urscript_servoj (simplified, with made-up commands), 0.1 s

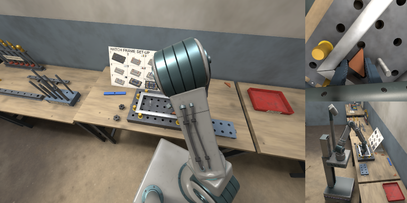R joints -68 35 -43 130 48 32 16, 383 198 65, 0 1 -100, 48 88 0, 34. Torso joints 545. Base. Head 26 56. Camera -13 182 725, 50 25 -83, 44 -90 0
servoj([-1.1844, 0.6118, -0.7523, 2.2662, 0.8372, 0.5670, 0.2751])
rq_move(175)
set_torso([0.545])
set_base([0.000, 0.000, 0.0000])
set_head([0.4605, 0.9756])

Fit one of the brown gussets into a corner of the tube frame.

servoj([-1.2143, 0.5884, -0.7897, 2.2605, 0.7956, 0.5956, 0.3113])
set_base([0.000, 0.000, 0.0002])
